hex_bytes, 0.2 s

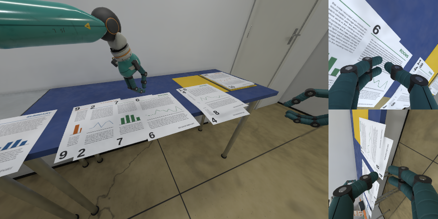R 409 200 288, -56 55 62, 38 84 -39, 18, tips 0 -18 145, 12 17 147, -12 17 147. L -97 196 449, 24 90 36, 48 -43 77, 3, tips 0 11 145, 12 -10 147, -12 -10 147. Base. Head 0 35. Camera 1039, 0 57 82, 100 0 0

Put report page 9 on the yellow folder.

800800800800800800DCB800800800800800800800800800800800800800800800F8B8008008008008008008008008007668F47DC800800
